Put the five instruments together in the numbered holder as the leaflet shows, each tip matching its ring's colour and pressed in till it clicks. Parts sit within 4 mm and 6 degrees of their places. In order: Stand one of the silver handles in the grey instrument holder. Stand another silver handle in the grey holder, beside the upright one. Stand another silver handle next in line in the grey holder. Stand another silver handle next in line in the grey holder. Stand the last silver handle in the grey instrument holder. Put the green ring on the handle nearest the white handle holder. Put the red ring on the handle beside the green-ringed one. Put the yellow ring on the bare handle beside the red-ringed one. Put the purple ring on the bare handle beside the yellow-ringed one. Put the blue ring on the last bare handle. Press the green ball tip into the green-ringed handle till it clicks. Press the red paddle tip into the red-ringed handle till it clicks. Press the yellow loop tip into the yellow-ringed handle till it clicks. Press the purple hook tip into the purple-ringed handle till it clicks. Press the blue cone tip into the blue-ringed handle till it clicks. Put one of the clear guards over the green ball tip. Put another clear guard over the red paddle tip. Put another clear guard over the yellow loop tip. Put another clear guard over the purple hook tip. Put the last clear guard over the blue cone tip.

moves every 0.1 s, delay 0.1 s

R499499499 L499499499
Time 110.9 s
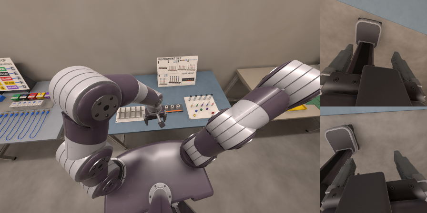C558 R613654317500600500598500521094e572546292 L492648317500600500598499522094e464539280

B504497498
B512490492
B523480484
B533472478
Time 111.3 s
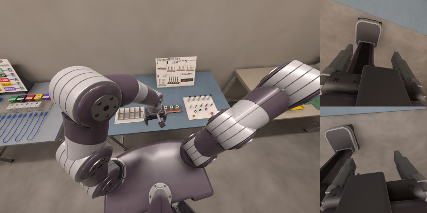C557 R614653317501600501598499521094e572546294 L492648318501600501598499522094e465539280

L503502507 B540466474
B542464472
B540465473
B535470476
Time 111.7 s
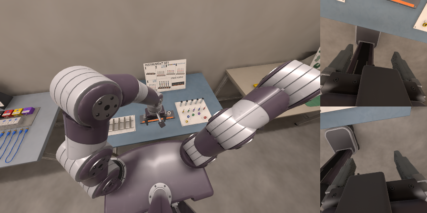C558 R613654316500600500598500521094e570546289 L492649317500600500598500522094e462539275

B526478482
B515488490
hold
hold
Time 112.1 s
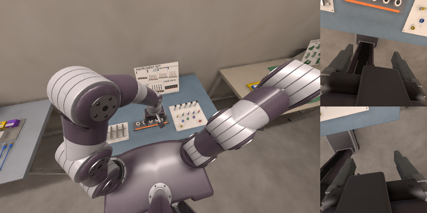C558 R612654315500600500598500521094e570545290 L491648316500600500598500522094e463539277

hold
hold
hold
hold
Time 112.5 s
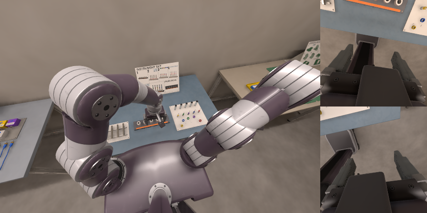C558 R613653317500600500598500521094e572546293 L492648318500600500598500522094e465539280

hold
hold
hold
hold
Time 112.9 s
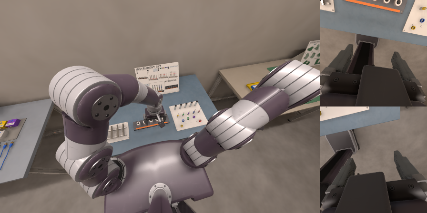C558 R613653317500600500598500521094e572546292 L491648318500600500598500522094e464539280

R495502504 L495503501499500500460
R488505509 L488507502499500500460
R478510517 L477514503498500499460
R469514524 L467519505497500499478
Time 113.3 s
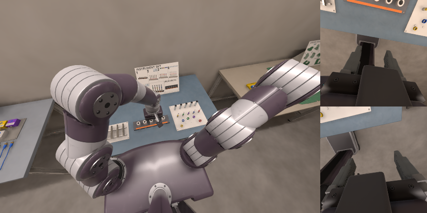C558 R608656321500600500598500521094e570547295 L486652319501600498598499522047e462540283

R463517528 L461523506496500499500
R461518530500499500500 L459526507496500499500
R461519531 L458527507496500499500
R460519531 L458526507496500500500
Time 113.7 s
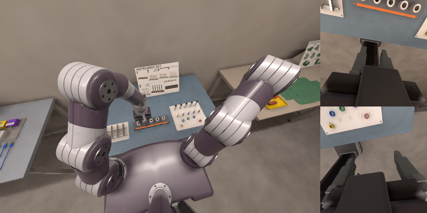C558 R594663332501600499598499522094e567549302 L471662321503600492598499522034e459544291

R460519531 L458526507496500500500
R461519531 L457526506497499500500
R463518529 L457526506497499500500
R466516526501499501500 L458527507496500500500
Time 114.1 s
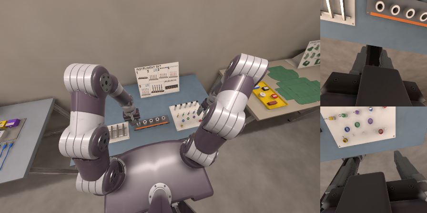C558 R578672346501600499598499522094e561555314 L453674325504599486597499523034e449553303

R474512519 L457527507496501500500
R484507511 L457527506496500500500
R492502504 L459528505496500500500
L462529505495500499500
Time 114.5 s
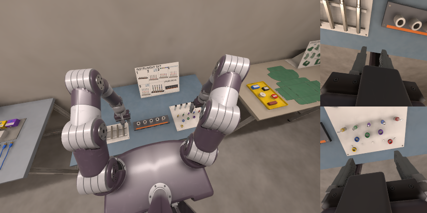C558 R569677354500600499597500523094e556560322 L435686328506598479597499523034e436564312

R500499499 L468530504493500499500
L476529503492500499500
L485523501494500500500
L494514499496500500500
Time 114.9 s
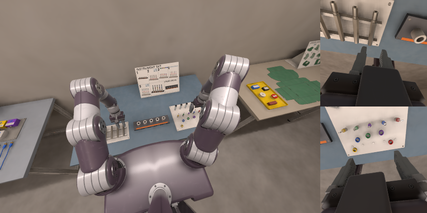C558 R569677354500600500597500523094e556560322 L423699330509594468597499523034e426580320

L499506499
hold
hold
L499499500500500500500
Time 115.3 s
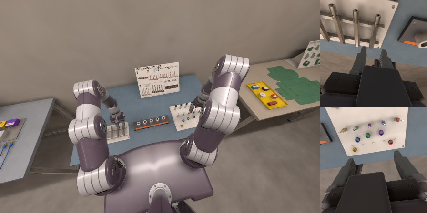C558 R569677354500600500597500523094e556560322 L422702330508593465597500523034e424585321

hold
hold
hold
L500499498
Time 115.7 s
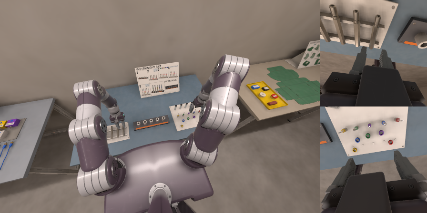C558 R569677354500600500597500523094e556560322 L422702331508593465597500523034e424585321

R500498498
hold
R499499498
R499499498
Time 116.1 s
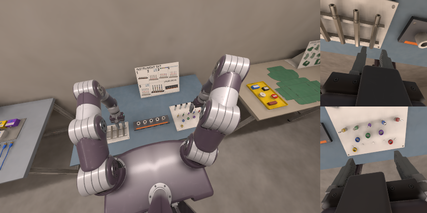C558 R569677354500600500597500523094e556559322 L422701330508593465597500523034e424585321

hold
hold
R500499499 L498503499498500500500
L497507500496501499500
L498516500495501499500
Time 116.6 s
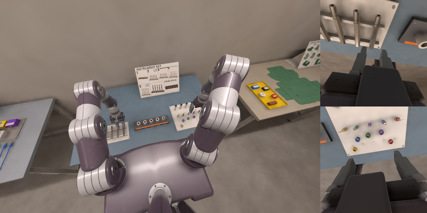C558 R569677354500600500597500523094e556559322 L421703331508593463597500523034e424588322

L498523499
L499526499499500500500
L499526499
L500521499
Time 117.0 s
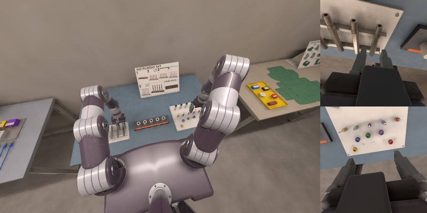C558 R569677354500600500597500523094e556559322 L421711331509591459598500522034e423597324

L500515499
L500507499
hold
L500499499500500500500
